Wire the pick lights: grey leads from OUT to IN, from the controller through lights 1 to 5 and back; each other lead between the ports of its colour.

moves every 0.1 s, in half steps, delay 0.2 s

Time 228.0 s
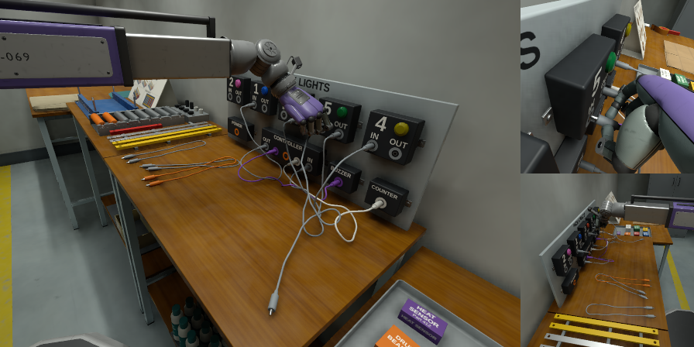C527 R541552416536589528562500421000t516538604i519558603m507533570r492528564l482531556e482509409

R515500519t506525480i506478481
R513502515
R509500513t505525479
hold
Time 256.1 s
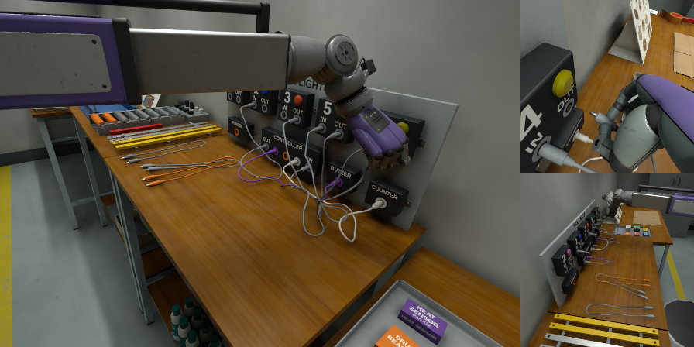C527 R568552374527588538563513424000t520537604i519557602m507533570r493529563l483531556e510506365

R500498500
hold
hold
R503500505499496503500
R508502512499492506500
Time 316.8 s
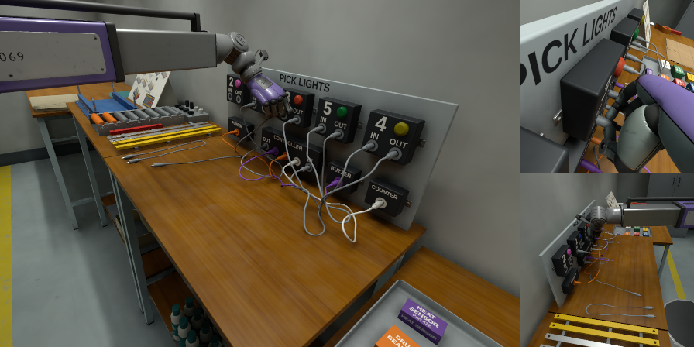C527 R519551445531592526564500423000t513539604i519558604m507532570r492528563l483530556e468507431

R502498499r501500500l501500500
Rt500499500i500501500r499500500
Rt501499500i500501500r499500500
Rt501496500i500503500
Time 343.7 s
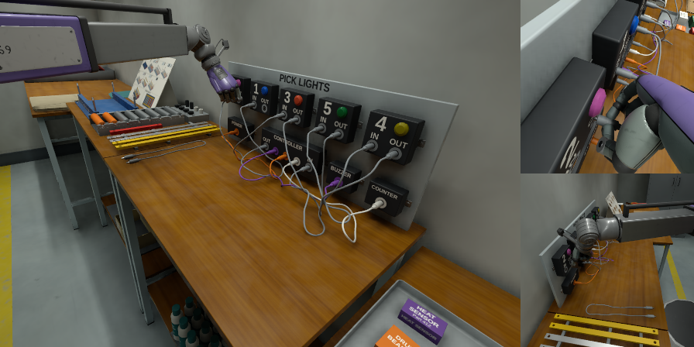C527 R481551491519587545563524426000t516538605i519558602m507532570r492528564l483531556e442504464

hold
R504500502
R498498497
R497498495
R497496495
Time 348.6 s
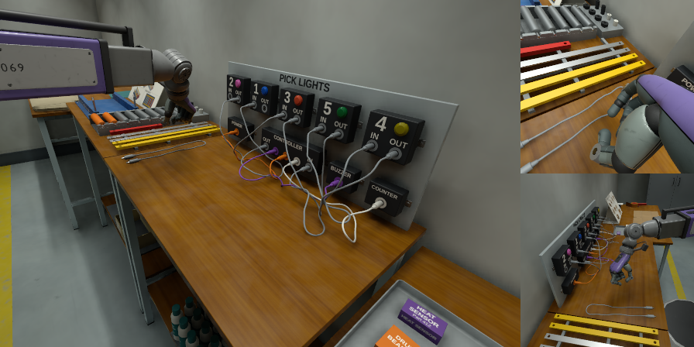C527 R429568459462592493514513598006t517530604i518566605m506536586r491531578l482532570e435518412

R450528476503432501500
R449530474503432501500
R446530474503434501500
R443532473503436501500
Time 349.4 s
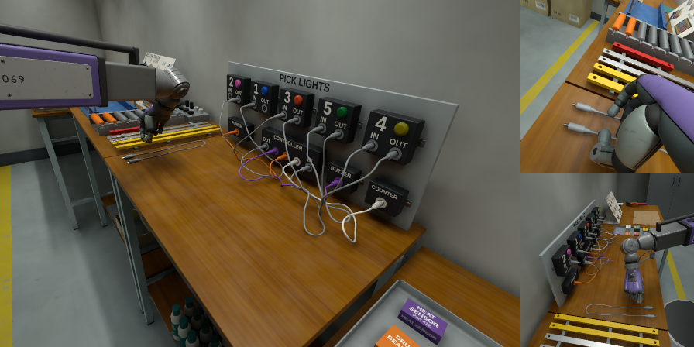C527 R410580449479594472436509576006t517530604i518566605m506536586r491531578l482532570e430528422

R473514485
hold
hold
hold
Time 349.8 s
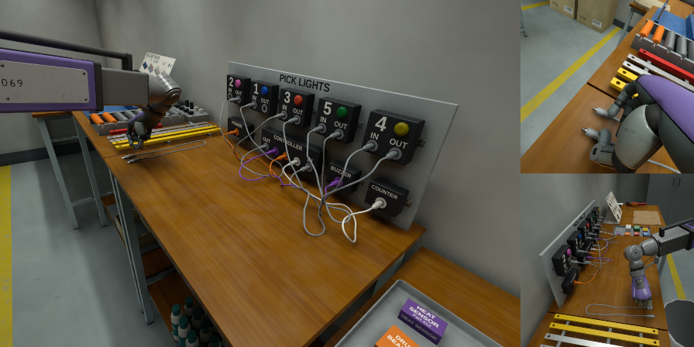C527 R404584447482594470429509570006t517530604i518566605m506536586r491531578l482532570e426531421

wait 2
B503500500
B511499500
B519497500
B518497500
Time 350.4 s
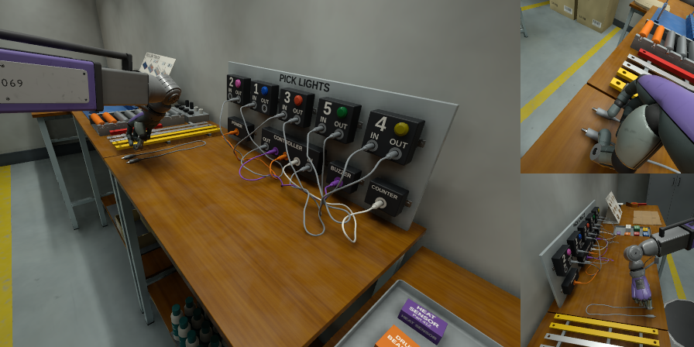C527 R405583447482594470430509570006t517530604i518566605m506536586r491531578l482532570e427531422

hold
hold
hold
hold
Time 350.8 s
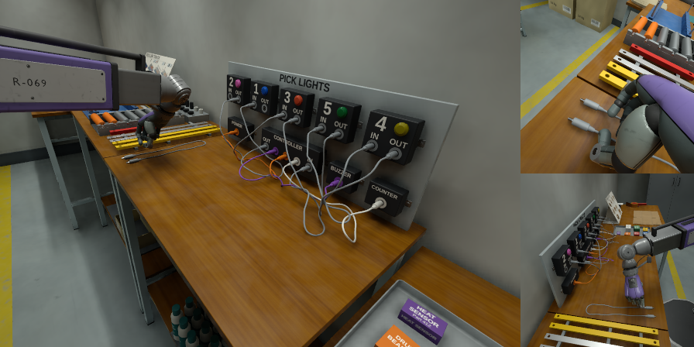C527 R410584451481594470430509570006t517530604i518566605m506536586r491531578l482532570e431531425

hold
hold
hold
R491512490t500501500i500499500
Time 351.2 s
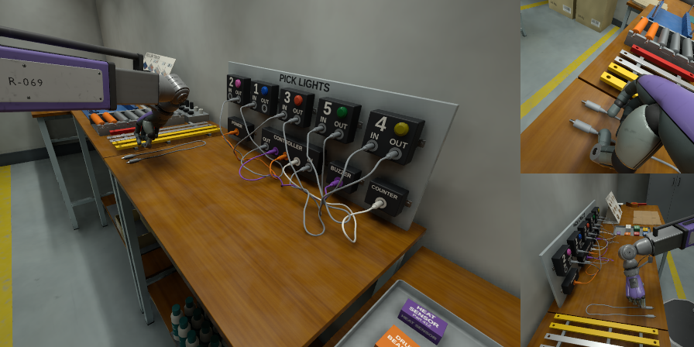C527 R410584450482594470430509570006t517530604i518566605m506536586r491531578l482532570e431531425

R479526480t500501499
R473538475t501506497i501494497m500500498r500499497l501500499
R474544476t500501500i500499500m500500501r500500499l500500501
R482542483t501505499i501495498m500500499r500500498l501500499
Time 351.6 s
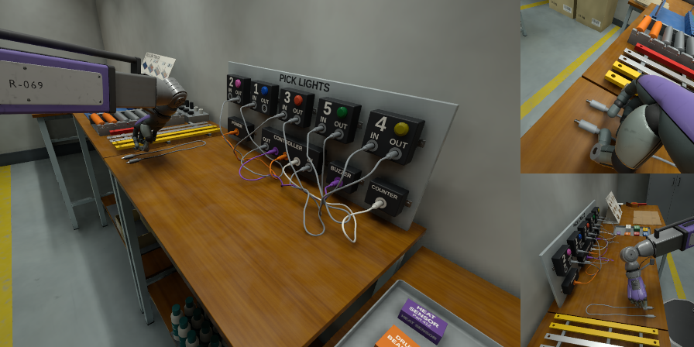C527 R407588448482594470430509571003t517532603i518564605m506536586r491531578l482532570e429535422

R491538490t500498501i500501501m500501501r500500501l500500501
R497530495t500499501
R501524497
R501512497m500500501
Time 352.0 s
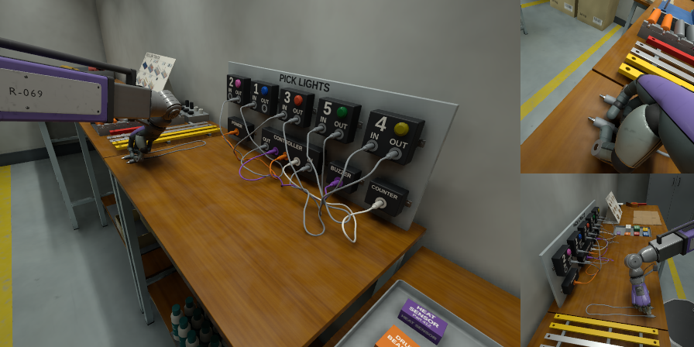C527 R404596445482594470430509571001t518533603i519562604m506536586r492531578l482532570e426541420

hold
R502506496t500503500i500498502
Rt500505500i500497501
hold
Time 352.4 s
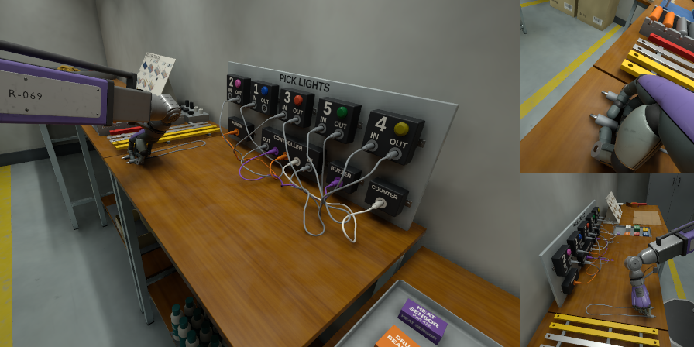C527 R404597446482594471430508570001t518533604i519561602m506536587r492531578l482532570e426542421

Rt499501500i499501501
Rt500510495i501492496m500499498r500500497l501500499
Rt502519488i503483489m500498496r500499496l501499496
Rt503525482i505478483m500498496r500499496l502499496
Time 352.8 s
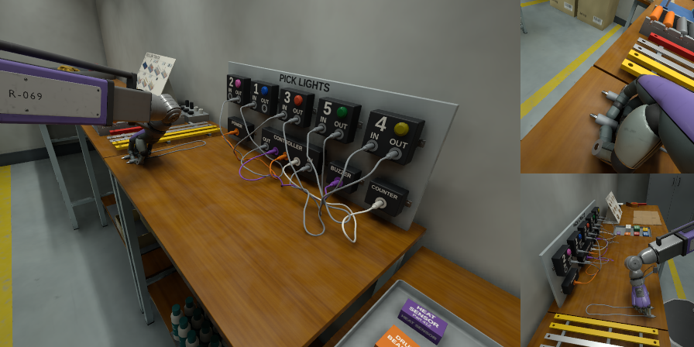C527 R404597445482594470430508571000t518535603i519559602m506536587r492531578l482532570e426542420

Rt503524483m500498496r500499496l502499496
Rt504526482i505479483m500498496r500499496l502500496
Ri505479484m500498496r500499496l501500496
Rm500499496r500499496l501499496
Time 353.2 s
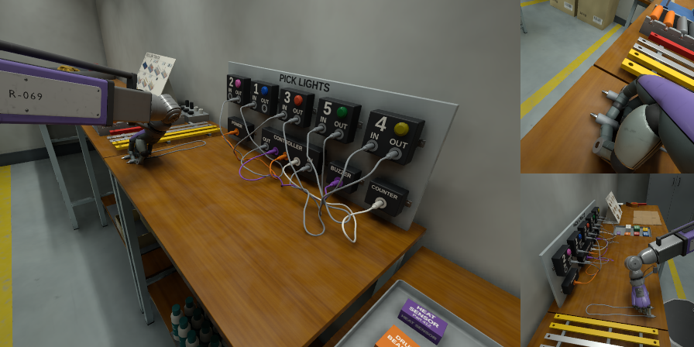C527 R404597445482594470430509571000t518537603i520557601m507534582r492530574l483531565e426542420

Rt503525481m500499496r500499496l500499496
Ri505479483m500499496r500499496
Rm500499496r500499496l500500498
Rm500499496r500499496l501501498
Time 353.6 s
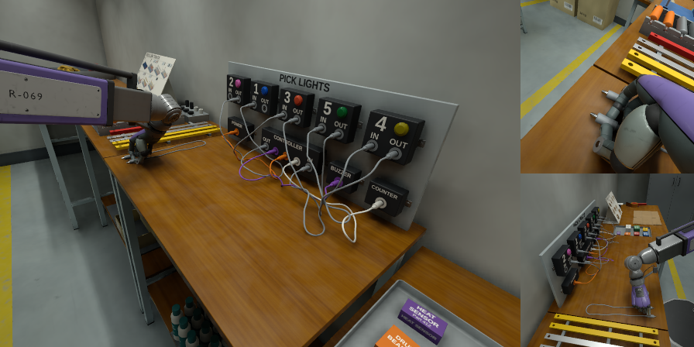C527 R404597445482594470430509571000t518537603i519557602m507532576r492528568l483530559e426542420

hold
Rm500500497r500500497l500501499
R499502498
R499486498
R500468500500504500500m500501498r500501498
R506446501498516501500t503524481i505480484m500501498r500501497
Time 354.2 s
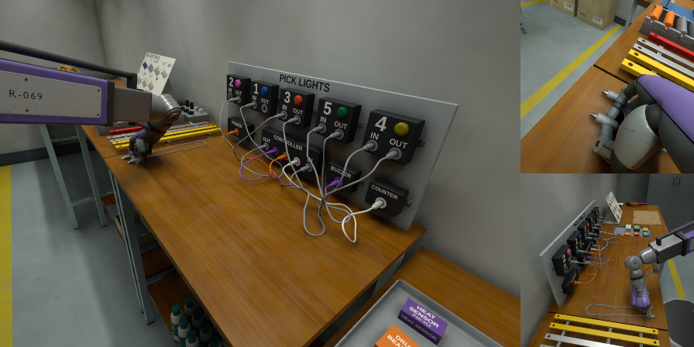C527 R404596445482594470430509571000t518537604i519557602m507532572r492528565l483531557e426542420

R511432502497530499500t503520485i504483488m500500497r500500497l500500499
R523422506497546499500t502516489i503486491r500500496l500500498
R536420510497556499500t502513491i503488493r500500497
R552426513497562499500t502516489i503486491r500500499l501500500
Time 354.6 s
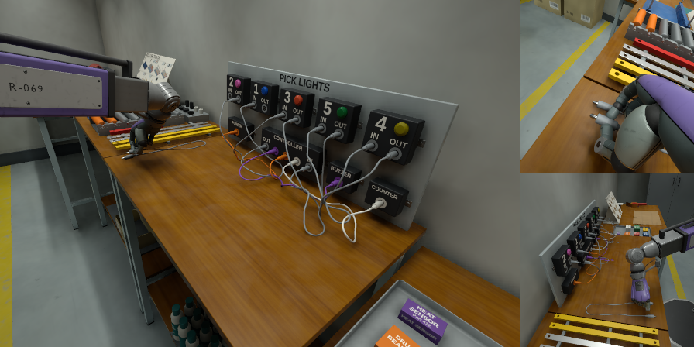C527 R406585447477593473443510582000t517537604i519558603m507532569r492528563l483531555e427532416

R563434515497564499500t503519486i504483488m500500501l501500501
R569446513497564499500t503521484i504481486l501500502
R572456510497564499500t504523482i505479484
R573466508498564501500t504525479i505478481
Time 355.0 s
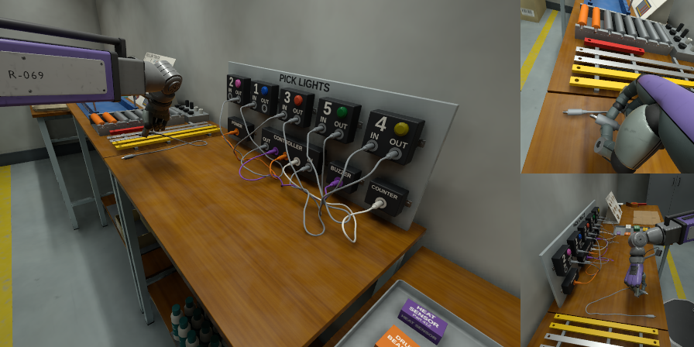C527 R417572450468593482481512597000t517537604i519558603m507532569r493528563l483531555e431521410

R575472507498564501500i505478481
R574478506498564501500
R574480503498566501500
R570480501498566501500
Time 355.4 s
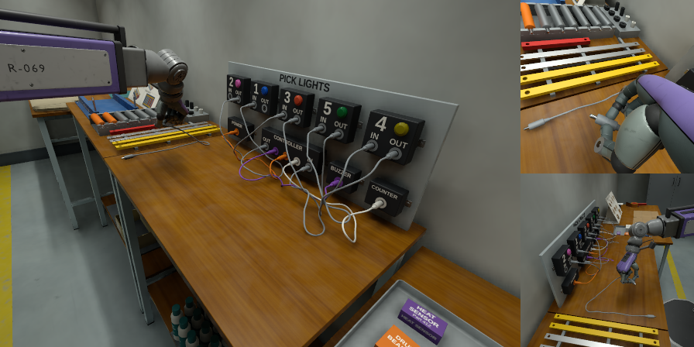C527 R431566452461592496523514596000t517537604i520557602m507532569r493528563l483531556e434516405

R568480500498566501500
R567480499501566502500
R565480497501566502500
R564480495501564502500t505525478i505479483
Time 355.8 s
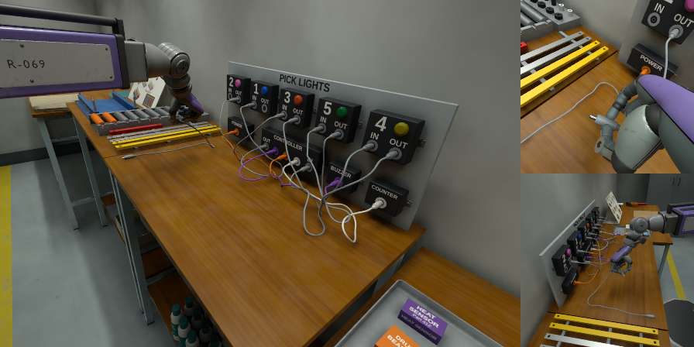C527 R444562453461591512562516577000t517537605i520557602m507532569r493528563l483531556e436513402

R562480495500566500500
R560480493502566499500
R559480491502566499500
R560480489503566501500
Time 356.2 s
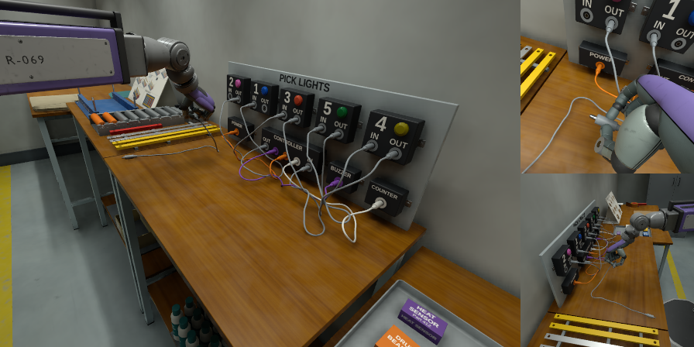C527 R456558453469591528588516544000t517537605i519557602m507532569r493528563l483531556e435510402

R560480489503566501500
R562480487502566499500
R560482489501566497500
R561482490502568496500
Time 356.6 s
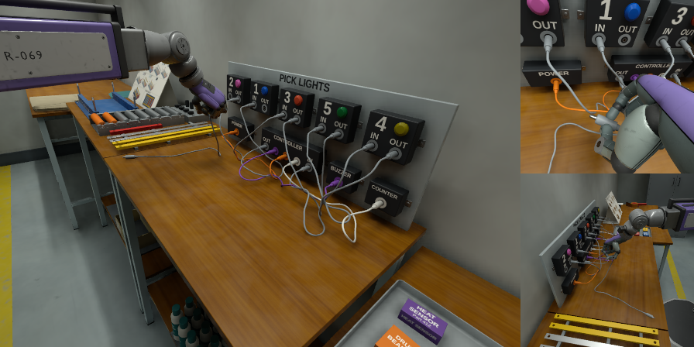C527 R468554452483590541599517504000t517537605i519557602m507532569r493528563l483531556e436507405

R562484495502568496500
R564488498502566496500
R564492502502564496500t505526477
R562494509499560496500
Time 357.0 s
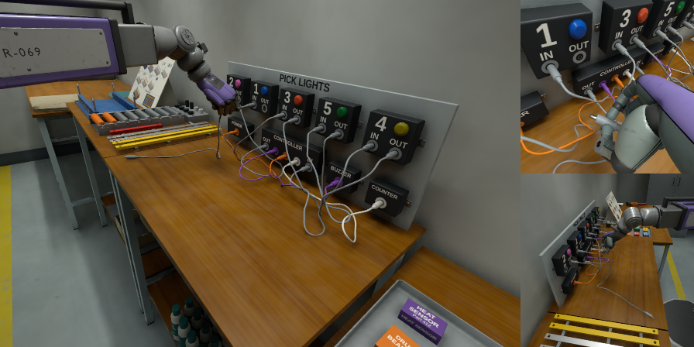C527 R481551451504589546591516461000t517537605i519557602m507532569r493528563l483531556e439505414

R560498517499556496500
R552502523501548497500
R546504525501538497500
R538504525499524498500
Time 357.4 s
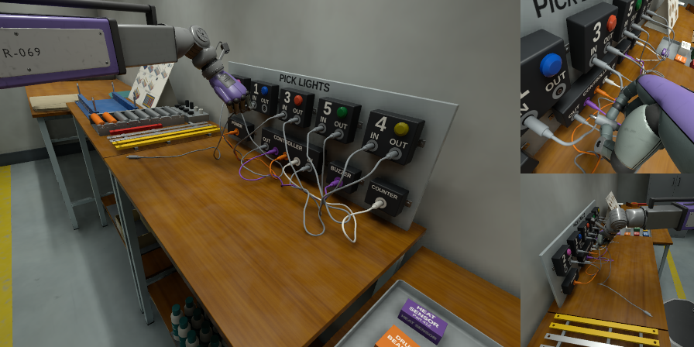C527 R493551454522588541571514431000t518537605i519557602m507532569r493528563l483531556e447505428

R532504522t504524478i504481485
R521502513t503521482i503484489m500500499l501500500
Rt503517486i503488493r499500498l500500499
Rt502513490i501491496
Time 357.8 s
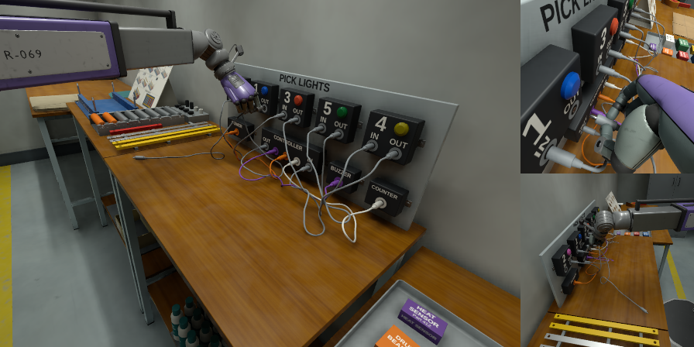C527 R499552459527588538563514424000t518538605i520557602m507532569r493528563l483531556e453506437

Rr499500499
Rl501500501
hold
R503498501t502512491i503489493m500500501r500501500l501500502
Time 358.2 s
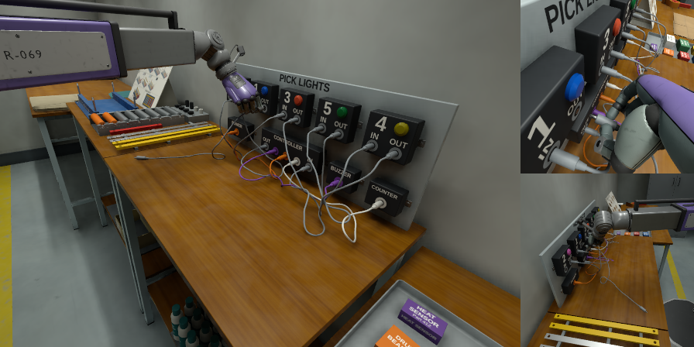C527 R499552459527588538563513424000t518538604i519559604m507532569r492528562l483531555e453506437

R509498506499500503500
R514498510
R514496510
R510498508
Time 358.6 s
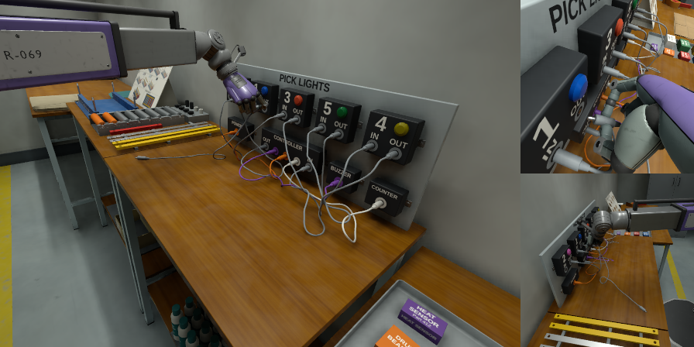C527 R501552460526589538563514424000t517537604i527556603m507532569r492529563l483531556e455506438

R508498504t504513491i495490494
R507498503
R506496501
R504496499i503489494
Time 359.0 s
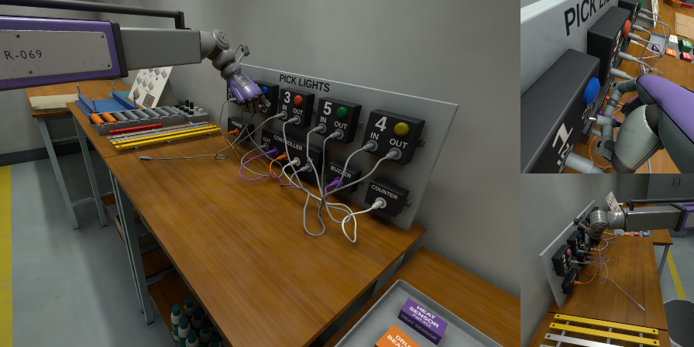C527 R502552462526589538563514424000t518537604i519558604m507532569r492529563l483531556e456506440

R504494499
Rt502515489i502486490
Rt503518487i497483486
Rt504518487i498482485
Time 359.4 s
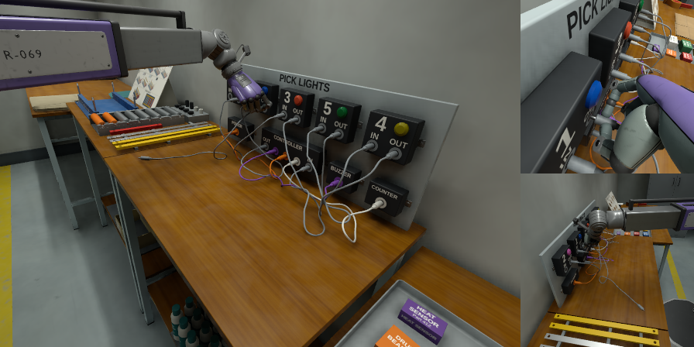C527 R503552462526589538563514424000t518539603i526557604m507532570r492529563l483531556e457506440

Rt502518488i502484487
Rt503520486i504482485
Rt504521485i505481484
Rt504521483i505481482
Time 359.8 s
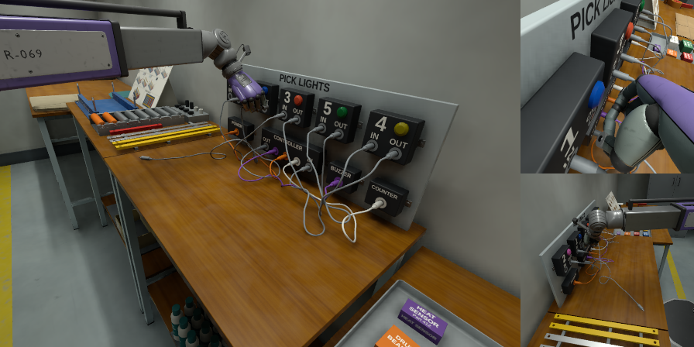C527 R503552462526589538563514424000t518544600i520553601m507532569r492529563l483531556e457506441

Rt504522482i505480481
Rt504521483i505481481
Rt503517487i505484485m500499498r500499497l500500498
Rt502512491i504488489m500499497
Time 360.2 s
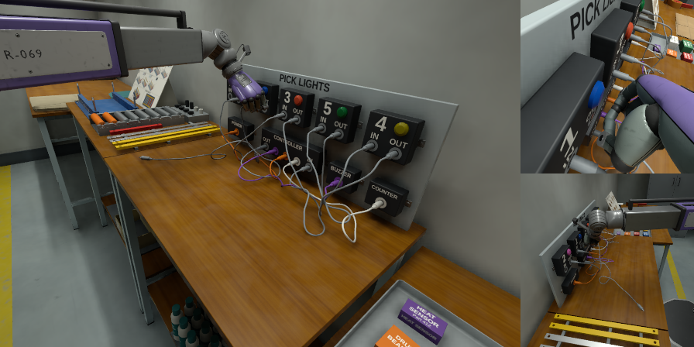C527 R503552462526589538563514424000t518545601i520553602m507532569r492529563l483531556e457506441

Rt501507494i503492492l501500498
Rt501502498i502497496m500499497r500499497l501499498
Rt500498501i501501499
R491492490t500496502i501503500m500500501r500499500l500499501
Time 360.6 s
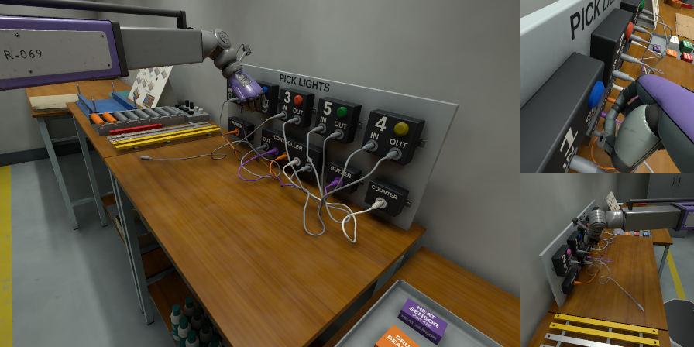C527 R503552462526589538563514424000t518544600i520553601m507531567r493528561l483531553e457506441

R476482475500498500500t499491504i498508502m500501509r499502507l500500505
R459474465500486500500t499486503i498513503m500503514r499502513l500502516
R446474459500470500500t500487502i498513503m499505517l500501512
R435484464500456500500i498507502m499504512
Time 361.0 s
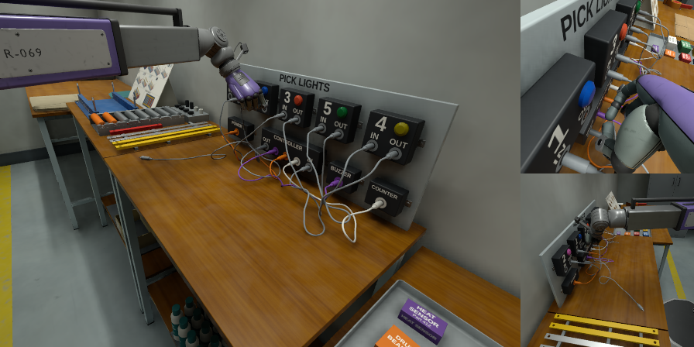C527 R499549459525589538565514426000t517535604i520561603m507531573r492528566l483530558e453504436

R427498470499446498500t501497500m499503508r500501503
R425512478499440498500t500501500i499499501m500502504r500501503l500501502
R428522486499438498500t500501500l500501502
R432528493500440500500t500501500r500501503l500501502
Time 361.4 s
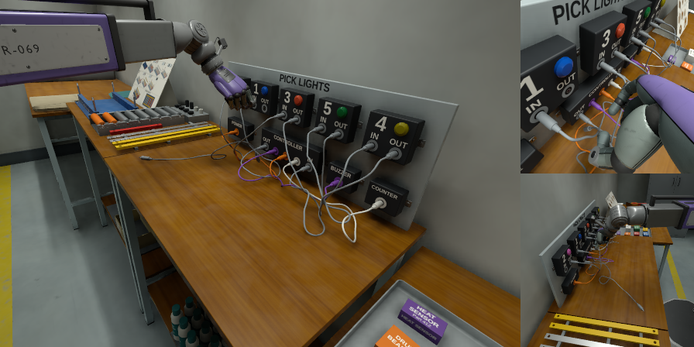C527 R485549454512589544586513451009t518528604i518568605m506536586r492530575l482531566e441503420

R436532498500438500500t500501500r499501502l500501504
R440534500500438500500
R442534500502438499500
R441534501502438499500
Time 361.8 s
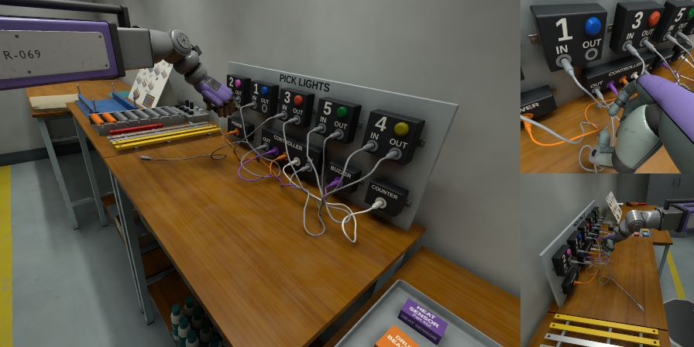C527 R472555453494589544599512490008t518529604i518567605m506536587r491531578l482532569e435509408

R442534500502438499500t500501500
R442532500500436500500
R441532499502436499500
R440532500502438499500
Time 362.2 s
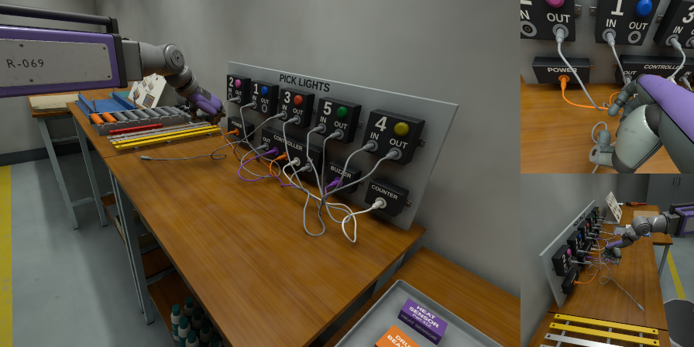C527 R460562454478590539595510531008t517529604i518567605m506536587r491531578l482532570e433515401

R438534498502438499500
R438536498502438499500
R435536496502438499500
R432536495503438501500
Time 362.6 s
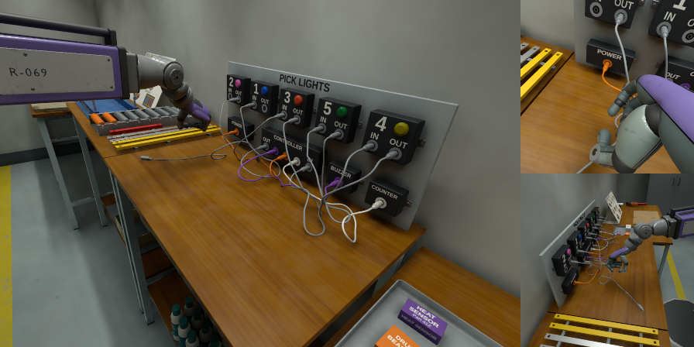C527 R447568453466590527574508566007t517530604i518567605m506536587r491531578l482532570e433520397

R425536493503438501500
R425536493503442501500
R427536492503448501500
R434534491501454502500
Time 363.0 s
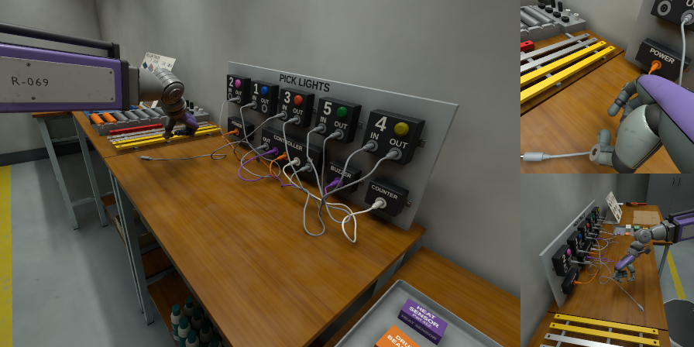C527 R433576452459590514543506590007t517530604i518567605m506536587r491531578l482532570e432526397

R441530494501462502500
R452524496501476502500
R462520497501488502500
R474512498
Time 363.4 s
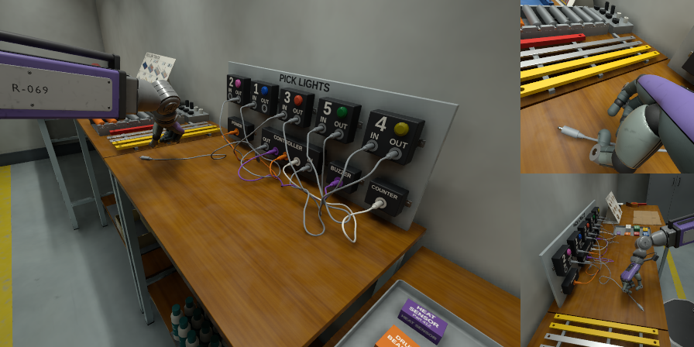C527 R421582451457590504519505598007t517530604i518567605m506536587r491531578l482532570e429531399

R487506499
hold
hold
hold
